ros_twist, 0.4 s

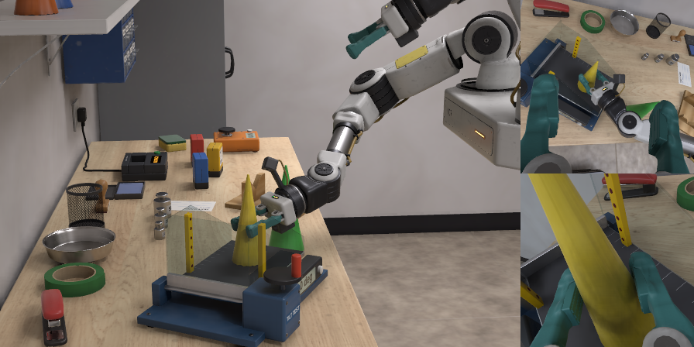R 594 91 124, 82 50 -26, 52 -85 0, 35. L 407 152 466, 80 -22 -56, -20 -98 10, 72. Camera 661 1580 645, -6 -96 -27, -100 7 -1

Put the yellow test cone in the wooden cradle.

right_twist: {linear: {x: 0.000, y: -0.003, z: 0.031}, angular: {x: 0.00, y: 0.00, z: 0.00}}
right_gripper: {position: 0.000}
left_twist: {linear: {x: 0.000, y: 0.000, z: 0.000}, angular: {x: 0.00, y: 0.00, z: 0.00}}
left_gripper: {position: 0.072}
